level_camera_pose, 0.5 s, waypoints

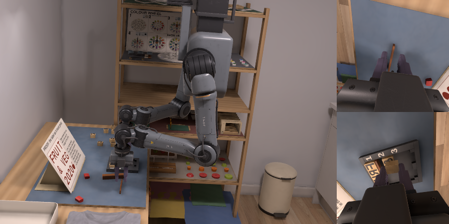R -155 840 1722, 1 100 0, 100 -1 -7, 27. L -143 832 1442, 0 100 0, -100 0 -4, 26. Base. Camera 920, 3 33 94, 100 -8 0
R461710680501600500600499493027 L464708610500600500400500496026 B500500500

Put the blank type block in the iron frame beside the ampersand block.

R459711676501600500600499504019 L464708611500600500400500496026
